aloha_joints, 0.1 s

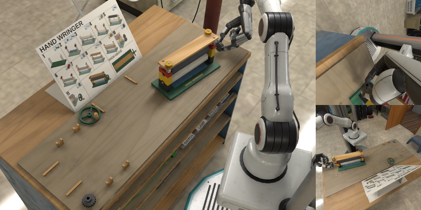R joints 72 50 57 -38 137 59, 337 -516 74, 65 44 -62, -76 41 -50, 5, tips 22 50 176, 23 88 178, 9 64 89, -15 61 79, -31 60 72. Torso joints 410. Camera 212 754 1172, 20 -59 -78, -94 -33 1
[1.262, 0.870, 0.994, -0.657, 2.399, 1.027, 0.04, 0.022, 0.050, 0.176, 0.023, 0.088, 0.178, 0.009, 0.064, 0.089, -0.015, 0.061, 0.079, -0.031, 0.060, 0.072, 0.410]

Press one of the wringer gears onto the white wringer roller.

[1.259, 0.856, 1.015, -0.641, 2.379, 1.042, 0.00, 0.023, 0.061, 0.173, 0.024, 0.074, 0.174, 0.009, 0.064, 0.089, -0.015, 0.062, 0.079, -0.030, 0.059, 0.073, 0.410]
